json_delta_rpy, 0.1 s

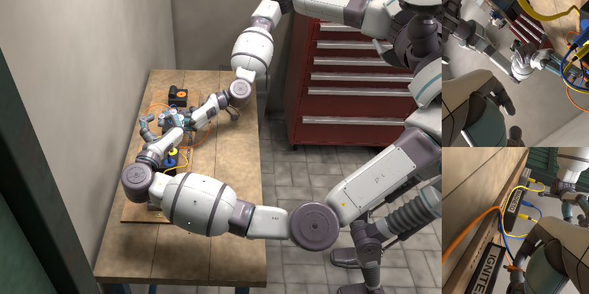R 848 -63 77, 95 -20 -26, 23 97 8, 0, tips 24 42 134, 27 67 136, 9 56 78. L 863 92 235, 40 -88 25, 91 41 -1, 11, tips 24 -36 133, 26 -80 135, 9 -54 92. Base. Camera 657 1020 972, 1 -73 -68, -100 -3 1

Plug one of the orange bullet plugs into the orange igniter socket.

{"right": {"position": {"x": -1.2, "y": -1.0, "z": 0.2}, "rotation": {"roll": -0.2, "pitch": -0.3, "yaw": 0.0}}}
